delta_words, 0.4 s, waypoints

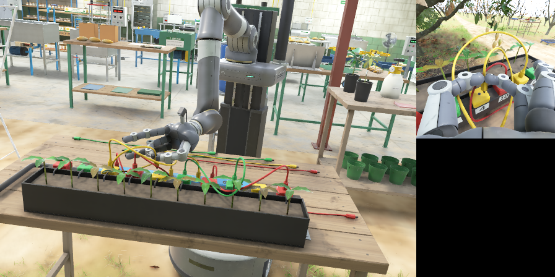R -120 418 958, -54 21 -82, -84 0 55, 0, tips 0 -15 159, 30 106 171, 0 8 161, -30 106 171. Base. Camera 572, 3 34 94, 100 -9 0

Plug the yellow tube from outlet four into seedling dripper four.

R right 9 down 8 near 7 tipaway 0t500504498i500499501m500494497r500500500 B500500500
